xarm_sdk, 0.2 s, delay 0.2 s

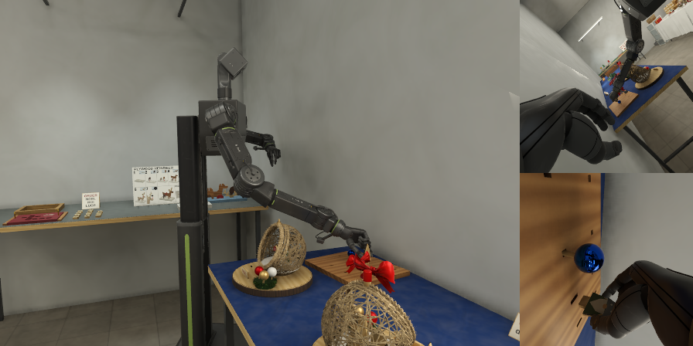R 609 -378 59, 44 -66 -62, 83 56 0, 14, tips 13 21 104, 13 57 105, 5 37 56, -8 35 50, -18 34 46. L 243 332 327, 14 -40 -91, -31 85 -42, 22, tips 12 -22 104, 20 -56 106, 5 -57 105, -8 -34 56, -18 -33 50. Base. Camera 372 -1632 473, -10 99 -10, 99 10 -2
right.set_servo_cartesian([609.4, -378.0, 58.5, -179.6, 51.9, 124.1])
right.set_gripper_position(144)
right.move_thumb(12.6, 20.6, 104.0)
right.move_index(12.7, 57.0, 104.8)
right.move_middle(5.3, 36.8, 56.3)
right.move_ring(-8.0, 34.6, 50.2)
right.move_little(-17.8, 33.7, 45.7)
left.set_servo_cartesian([242.6, 332.4, 327.4, -155.2, -0.3, -159.9])
left.set_gripper_position(232)
left.move_thumb(12.2, -22.0, 104.3)
left.move_index(19.6, -56.3, 105.7)
left.move_middle(4.8, -56.8, 105.2)
left.move_ring(-8.1, -33.8, 55.6)
left.move_little(-17.9, -32.7, 50.0)
base.move(0.0, 0.0, 0.0)

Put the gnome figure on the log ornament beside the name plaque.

right.set_servo_cartesian([609.3, -377.3, 65.9, -179.6, 51.9, 124.1])
right.set_gripper_position(0)
right.move_thumb(12.7, 26.6, 103.0)
right.move_index(13.7, 51.0, 103.8)
right.move_middle(5.3, 36.8, 54.7)
right.move_ring(-8.1, 35.4, 49.4)
right.move_little(-17.9, 34.2, 44.5)
left.set_servo_cartesian([242.8, 332.4, 327.3, -155.2, -0.3, -159.9])
left.set_gripper_position(234)
left.move_thumb(12.3, -21.8, 104.4)
left.move_index(19.6, -57.0, 105.7)
left.move_ring(-8.1, -33.8, 55.0)
left.move_little(-17.7, -32.8, 50.0)
base.move(-0.2, 0.0, 0.0)
